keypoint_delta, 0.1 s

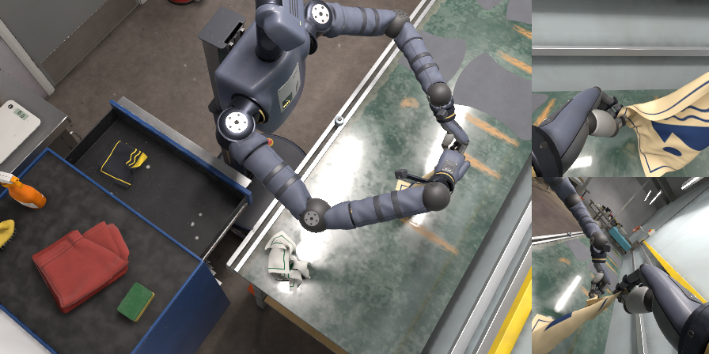R 498 1236 542, 32 91 26, 43 -38 81, 0, tips 12 54 119, 22 54 125, 4 59 127, -12 51 122, -28 52 109. L 577 1412 644, -21 80 -57, -93 0 36, 0, tips 18 -49 121, 22 -58 126, 5 -44 123, -13 -48 122, -28 -49 109. Base. Camera 1581, -1 92 38, 100 2 0

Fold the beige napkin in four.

R495502489498499504499498503t505506497i498490496m500490495r500500500l500500500 L499478498505514520505514520t499489495i498512495m500503499r500500500l500500500 B500500500
